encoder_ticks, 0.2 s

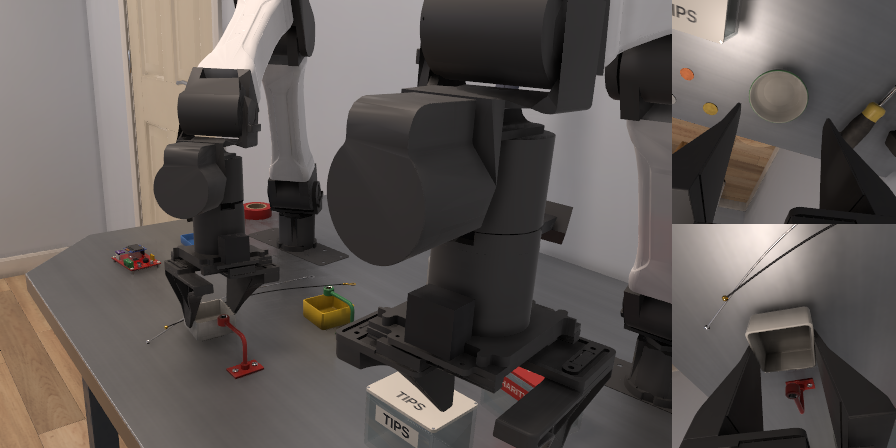R joints 35 19 103 52 87 -44, 351 -124 29, 5 10 -99, -98 19 -3, 50. L joints 0 24 74 81 90 3, 400 296 124, 1 0 -100, -5 100 0, 75. Camera 721 465 367, -67 -68 -31, -72 70 3
2443,2264,3217,2643,3036,1547,50,2053,2325,2890,2967,3074,2084,75

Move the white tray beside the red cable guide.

2450,2290,3190,2640,3036,1548,46,2053,2325,2890,2967,3074,2084,75
